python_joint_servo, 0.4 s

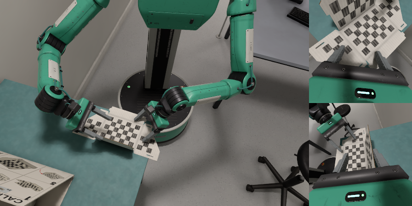R joints 21 46 -14 100 -84 76 -52, 580 -276 103, 20 80 -57, 96 -29 -7, 71. L joints 41 12 -61 98 -135 68 -3, 541 -134 17, 22 -59 -78, -94 -35 0, 90. Torso joints 641. Camera 962 -167 879, -53 9 -84, 3 100 9
right.servo_j([0.373, 0.796, -0.241, 1.739, -1.460, 1.333, -0.909])
right.gripper.move(0.071)
left.servo_j([0.721, 0.204, -1.072, 1.710, -2.356, 1.179, -0.056])
left.gripper.move(0.090)
torso.move(0.641)

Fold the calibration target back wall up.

right.servo_j([0.171, 0.848, -0.184, 1.926, -1.463, 1.238, -0.882])
right.gripper.move(0.050)
left.servo_j([0.718, 0.200, -1.074, 1.696, -2.351, 1.178, -0.058])
